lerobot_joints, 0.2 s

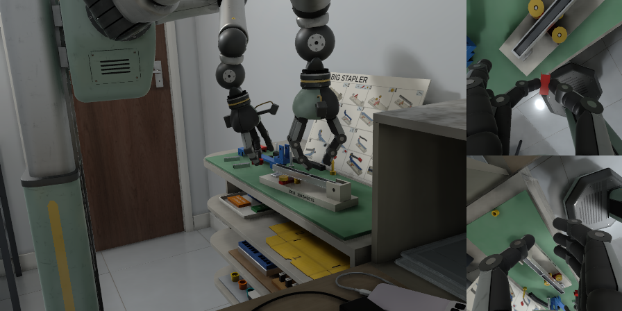R joints 118 51 -129 125 -67 5 -7, 425 -266 943, -1 0 -100, -97 23 1, 26, tips 0 -23 145, 23 21 147, 0 21 147, -23 21 147. L joints 100 13 -120 127 -63 -22 -102, 392 40 876, 24 -6 -97, -51 -85 -8, 8, tips 0 14 144, 23 -78 145, 0 -11 145, -23 -84 143. Torso joints 754. Base. Camera 30 -1125 1203, 24 94 -25, 96 -26 -6
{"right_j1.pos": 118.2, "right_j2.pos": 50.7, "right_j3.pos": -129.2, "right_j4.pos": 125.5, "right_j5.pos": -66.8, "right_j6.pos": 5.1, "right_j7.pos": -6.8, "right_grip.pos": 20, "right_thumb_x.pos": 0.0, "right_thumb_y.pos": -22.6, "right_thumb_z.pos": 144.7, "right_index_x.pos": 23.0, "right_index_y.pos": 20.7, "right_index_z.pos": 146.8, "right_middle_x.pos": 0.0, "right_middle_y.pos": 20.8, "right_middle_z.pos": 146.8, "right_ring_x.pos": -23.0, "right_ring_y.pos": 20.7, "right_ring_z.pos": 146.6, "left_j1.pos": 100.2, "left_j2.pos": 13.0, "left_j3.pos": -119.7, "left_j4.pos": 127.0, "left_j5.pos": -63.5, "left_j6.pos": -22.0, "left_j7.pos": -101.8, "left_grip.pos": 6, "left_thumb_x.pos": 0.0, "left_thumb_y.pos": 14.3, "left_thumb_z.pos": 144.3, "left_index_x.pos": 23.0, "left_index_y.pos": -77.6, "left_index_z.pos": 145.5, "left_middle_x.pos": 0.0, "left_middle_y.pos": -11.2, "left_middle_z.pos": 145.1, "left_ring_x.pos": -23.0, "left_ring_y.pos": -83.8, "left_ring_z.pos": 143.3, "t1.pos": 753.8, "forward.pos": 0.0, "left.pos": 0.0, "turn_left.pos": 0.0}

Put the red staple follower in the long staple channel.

{"right_j1.pos": 118.2, "right_j2.pos": 50.7, "right_j3.pos": -129.2, "right_j4.pos": 125.5, "right_j5.pos": -66.7, "right_j6.pos": 5.1, "right_j7.pos": -6.8, "right_grip.pos": 20, "right_thumb_x.pos": 0.0, "right_thumb_y.pos": -23.0, "right_thumb_z.pos": 144.7, "right_index_x.pos": 23.0, "right_index_y.pos": 20.5, "right_index_z.pos": 146.7, "right_middle_x.pos": 0.0, "right_middle_y.pos": 20.9, "right_middle_z.pos": 146.8, "right_ring_x.pos": -23.0, "right_ring_y.pos": 20.2, "right_ring_z.pos": 146.6, "left_j1.pos": 100.3, "left_j2.pos": 10.4, "left_j3.pos": -118.7, "left_j4.pos": 122.1, "left_j5.pos": -60.1, "left_j6.pos": -20.4, "left_j7.pos": -118.8, "left_grip.pos": 0, "left_thumb_x.pos": 0.0, "left_thumb_y.pos": 6.4, "left_thumb_z.pos": 141.3, "left_index_x.pos": 23.0, "left_index_y.pos": -77.5, "left_index_z.pos": 145.5, "left_middle_x.pos": 0.0, "left_middle_y.pos": 1.6, "left_middle_z.pos": 139.3, "left_ring_x.pos": -23.0, "left_ring_y.pos": -88.3, "left_ring_z.pos": 140.1, "t1.pos": 753.9, "forward.pos": -0.1, "left.pos": 0.0, "turn_left.pos": 0.0}
